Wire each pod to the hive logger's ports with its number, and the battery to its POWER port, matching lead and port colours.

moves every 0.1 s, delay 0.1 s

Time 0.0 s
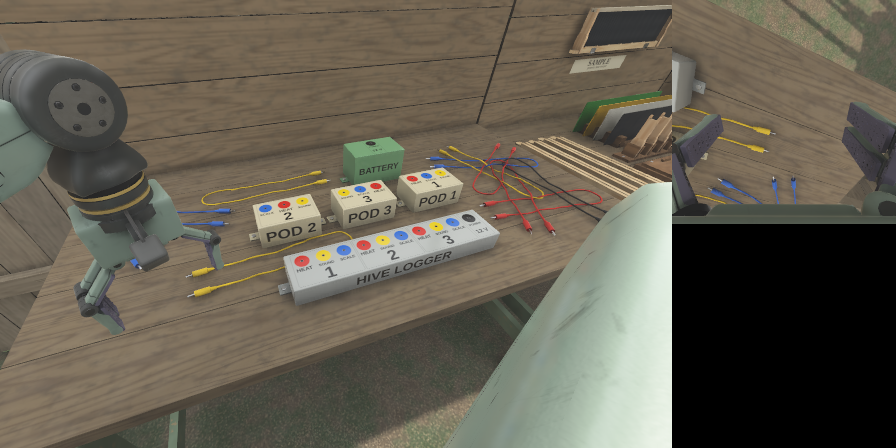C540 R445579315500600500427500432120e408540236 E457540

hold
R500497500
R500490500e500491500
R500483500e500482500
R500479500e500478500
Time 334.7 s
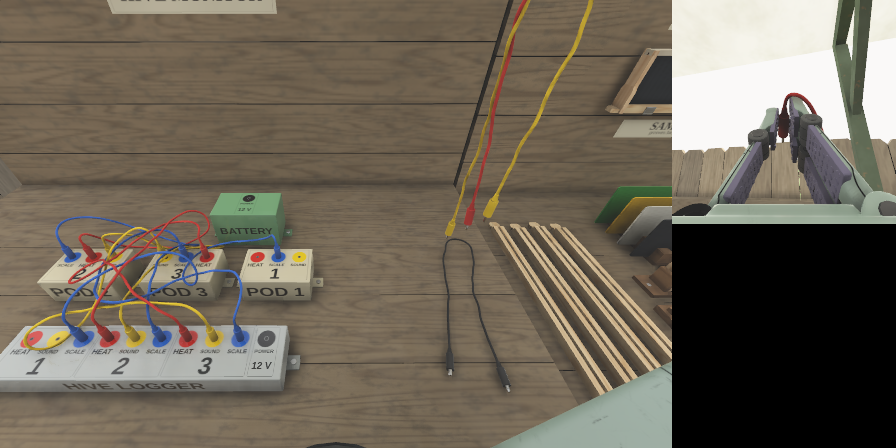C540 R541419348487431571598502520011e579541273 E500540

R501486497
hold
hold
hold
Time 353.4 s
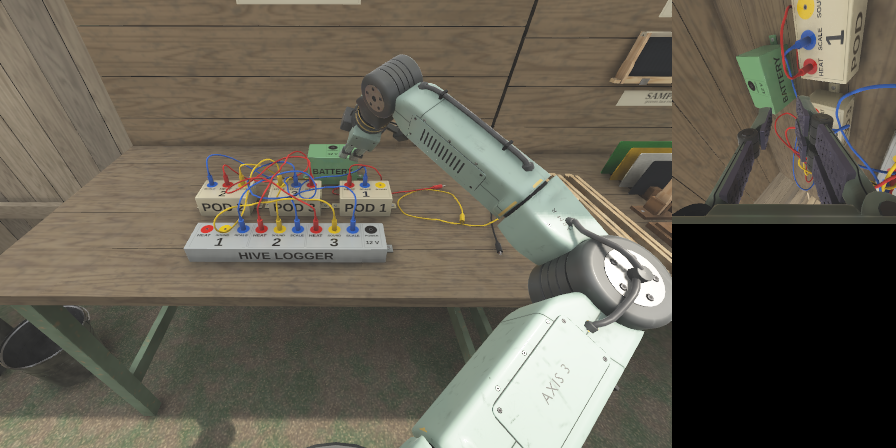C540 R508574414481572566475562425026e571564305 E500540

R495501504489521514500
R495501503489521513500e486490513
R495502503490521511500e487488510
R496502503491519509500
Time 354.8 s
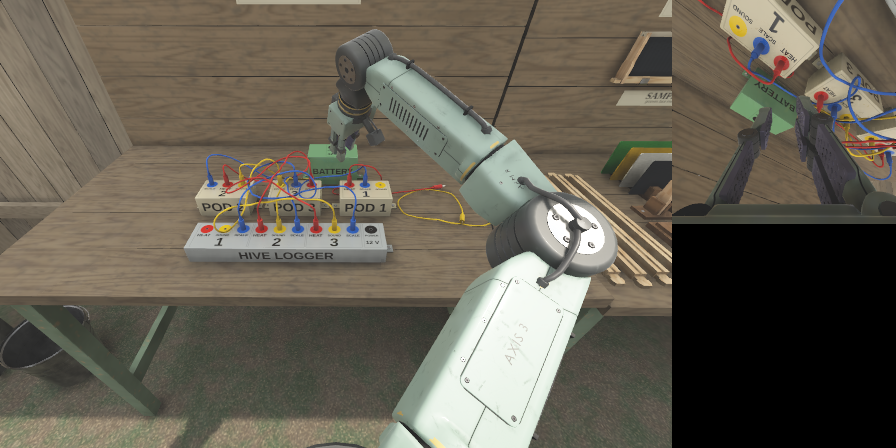C540 R505575416490584553422526443026e560557315 E500540

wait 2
B501499500
B502495500
B503490500
B505485500
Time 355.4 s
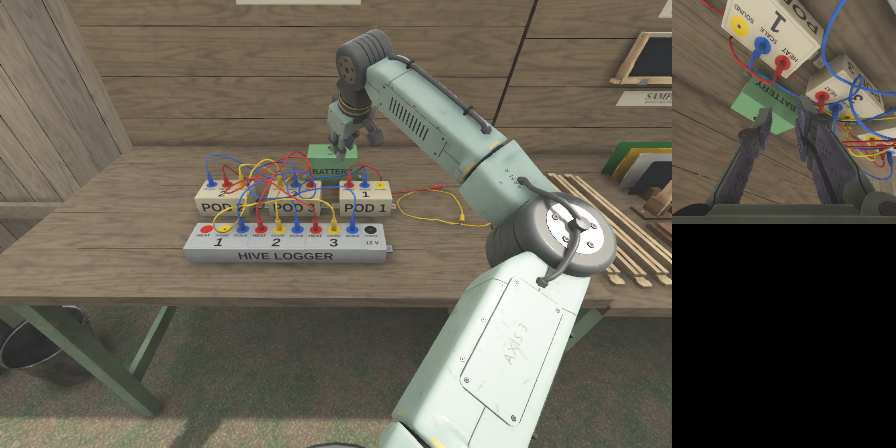C540 R505575416490584553422526443026e560557316 E500540

B507480499
B509475499
B510471499
B511468500
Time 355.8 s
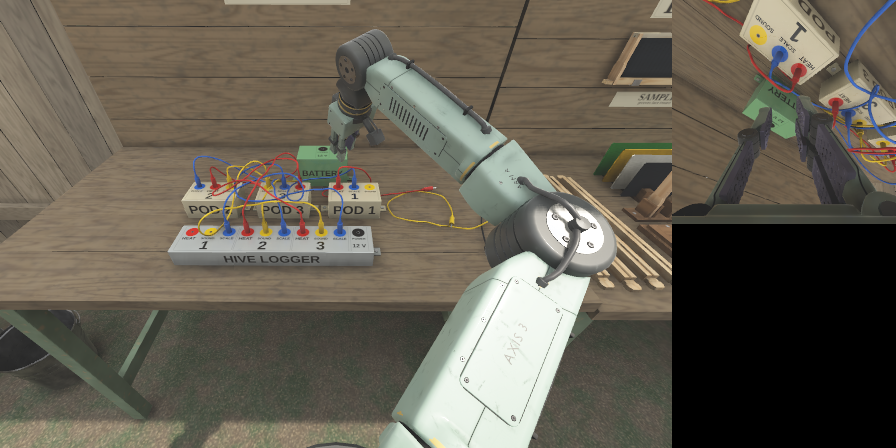C540 R505575416490584553422527443026e560557315 E500540

B512464500
B513462499
B513459499
B514458499
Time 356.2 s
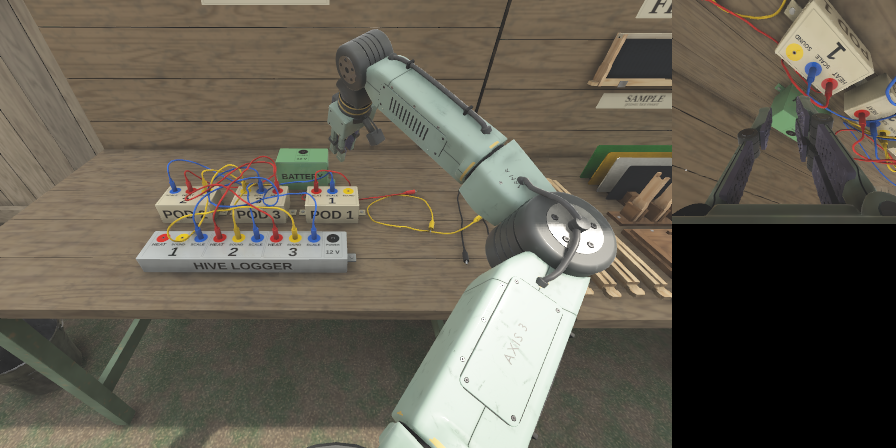C540 R505575416490584553422526443026e560557316 E500540

B515457499
B515457499
B514457499
B514458499
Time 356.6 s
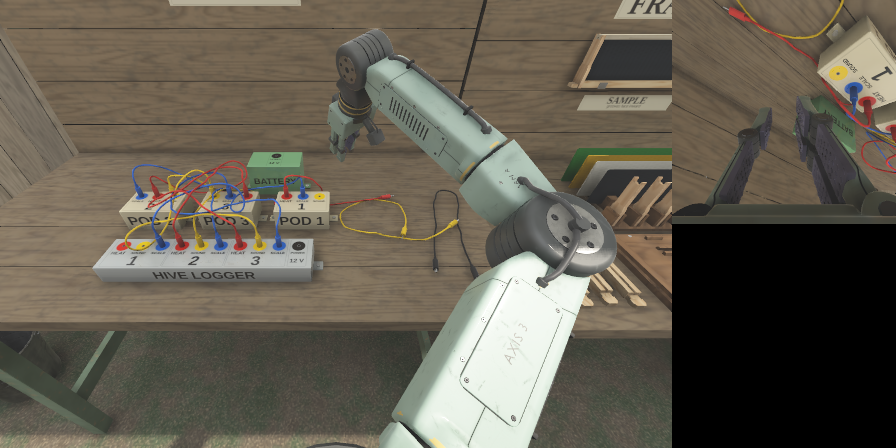C540 R505575416490584553422526443026e560557315 E500540

B514459499
B513462500
B512466500
B511469499
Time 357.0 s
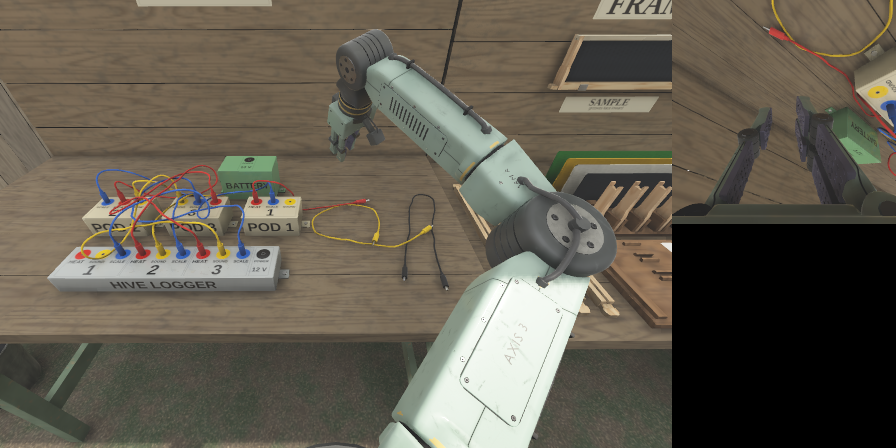C540 R505575416490584553422526443026e559557315 E500540

B509472499
B507477500
B506482500
B505486500
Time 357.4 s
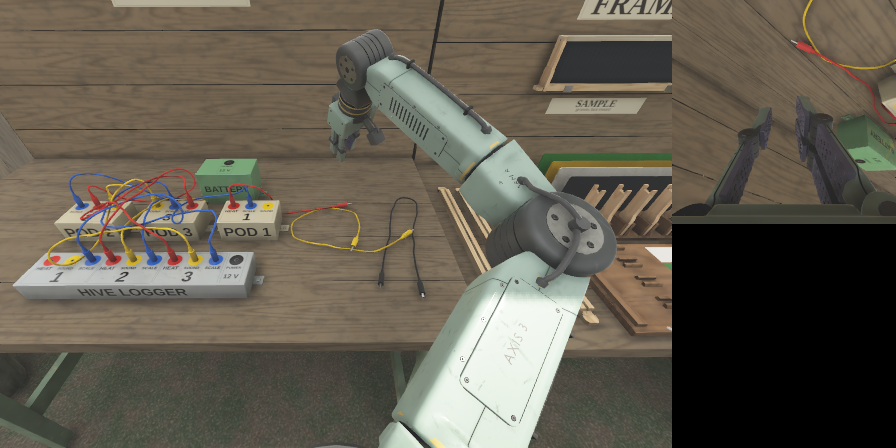C540 R505575416490584553422526443026e559557315 E500540

B503491500
hold
hold
hold
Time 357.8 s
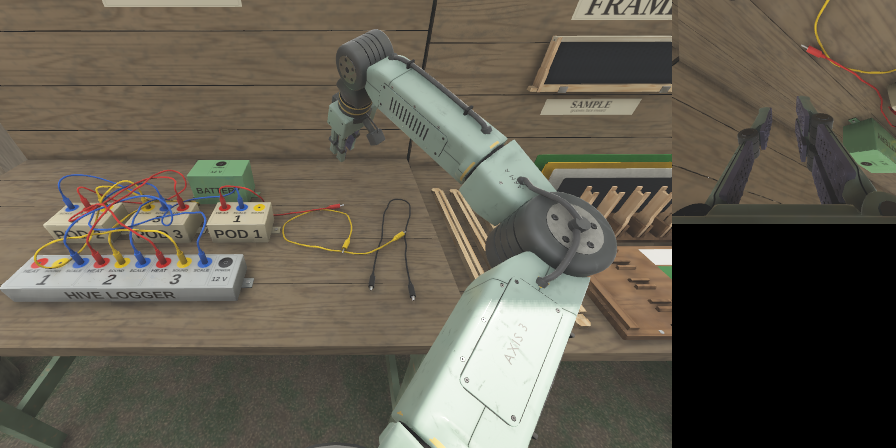C540 R505575416490584553422526443026e559557315 E500540

hold
hold
hold
hold
R498501501497507503500
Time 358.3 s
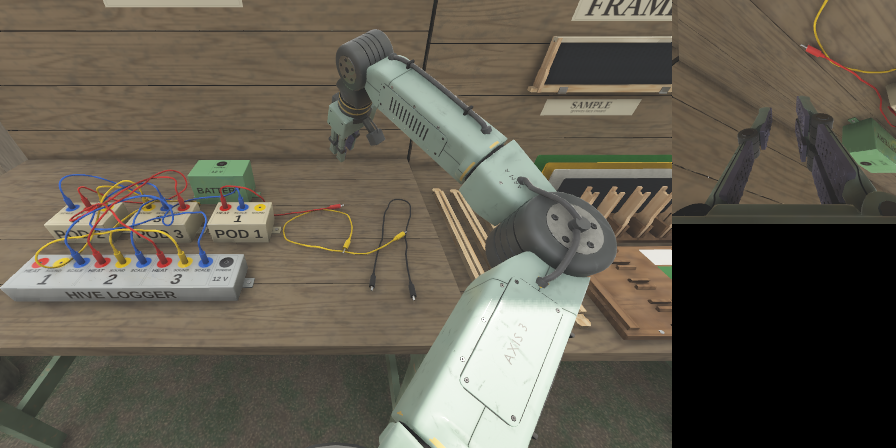C540 R505575416490584553422526443026e560557315 E500540

R497503501494515506500
R495504502493520508500
R495505502492523509500
R495506503491525508500e483493510
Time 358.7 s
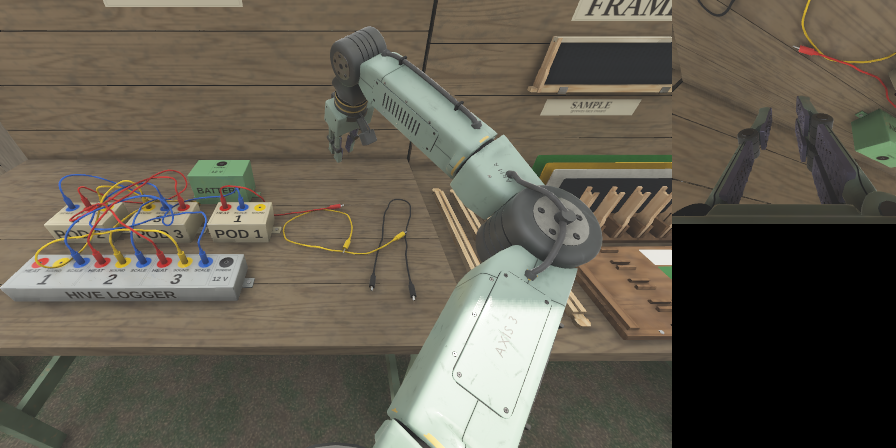C540 R504576417493587549411517457026e556557318 E500540

R494507502491525508500e482492511
R494507502492525507500
R495508502493526506500
R495508502494526506500
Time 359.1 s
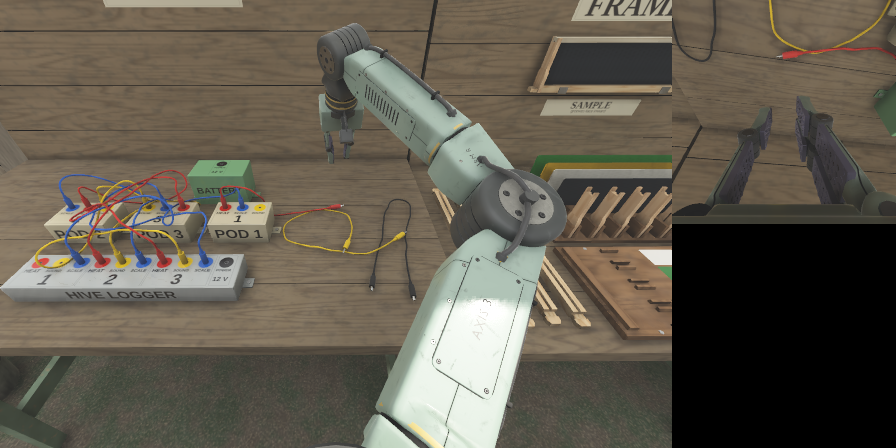C540 R501579418498592539400502492026e549554323 E500540

R495509501494526506500
R496510501493527505500e481497510
R496510502494527504500
R496510502495527503500
